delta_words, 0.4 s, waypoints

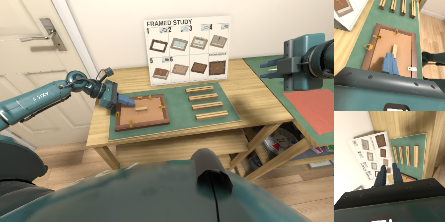R 280 246 347, -15 68 72, 12 74 -66, 18. L -151 456 416, 75 65 13, 17 0 -99, 0. Base. Head 13 51. Camera 518, 0 78 63, 100 0 0

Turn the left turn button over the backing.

R right 1 up 1 away 1 tipaway 0 L left 65 near 50 tipaway 0 open 1 B500500500
